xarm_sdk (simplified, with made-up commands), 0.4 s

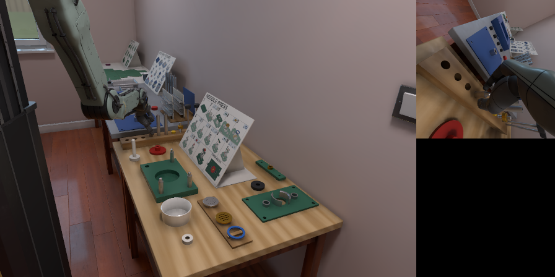R 182 655 831, 40 14 -91, -34 94 0, 14, tips 19 32 148, 20 79 150, 8 52 89, -13 48 79. Base. Camera 391 -726 1397, 6 91 -40, 100 -5 3
arm.set_servo_cartesian([182.2, 655.2, 831.0, -179.9, 25.0, -160.2])
arm.set_gripper_position(106)
arm.move_thumb(19.4, 32.4, 148.4)
arm.move_index(20.4, 79.2, 150.4)
arm.move_middle(8.3, 52.4, 89.4)
arm.move_ring(-13.2, 48.3, 79.3)
base.move(0.0, 0.0, 0.0)

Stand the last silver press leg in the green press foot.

arm.set_servo_cartesian([182.2, 655.2, 831.0, -180.0, 25.0, -160.3])
arm.set_gripper_position(29)
arm.move_thumb(19.4, 37.5, 148.4)
arm.move_index(21.7, 69.2, 150.4)
arm.move_middle(8.2, 51.8, 89.2)
arm.move_ring(-13.3, 48.3, 79.4)
